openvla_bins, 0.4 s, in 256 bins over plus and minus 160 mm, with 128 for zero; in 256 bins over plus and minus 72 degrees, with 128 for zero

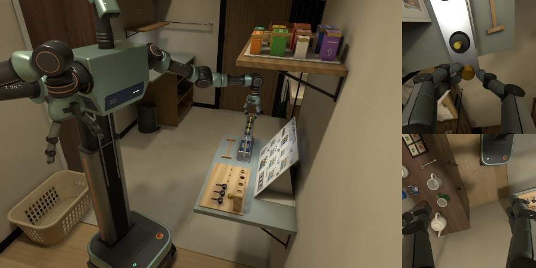R -342 29 707, -3 86 51, 50 -43 75, 126, tips 0 -75 146, 12 74 147, -12 74 147. L 314 -111 1624, -3 86 50, -85 -29 45, 25, tips 0 22 145, 12 -21 146, -12 -21 146. Base. Camera 882, 3 -86 -51

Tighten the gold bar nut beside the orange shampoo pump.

128 128 128 128 128 128 255 128 128 128 128 128 128 128 128 128 128 129 127 131 56 86 51 128 128 128 128 128 128 128 128 128 128 128 128
